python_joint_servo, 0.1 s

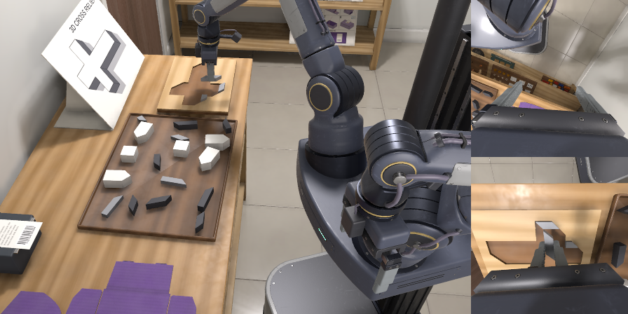R joints 61 27 2 85 -14 51 -36, 289 -621 72, 0 0 -100, 26 96 0, 16. L joints -34 -26 -17 120 -27 92 20, 230 279 296, 0 0 -100, 0 100 0, 110. Torso joints 463. Base. Camera 534 646 930, -18 -70 -69, -97 26 -1
right.servo_j([1.056, 0.473, 0.037, 1.485, -0.246, 0.898, -0.633])
right.gripper.move(0.016)
left.servo_j([-0.595, -0.459, -0.302, 2.100, -0.463, 1.603, 0.344])
left.gripper.move(0.110)
torso.move(0.463)
base.move(0.000, 0.000, 0.000)

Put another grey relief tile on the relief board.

right.servo_j([1.087, 0.509, 0.016, 1.435, -0.226, 0.904, -0.613])
right.gripper.move(0.009)
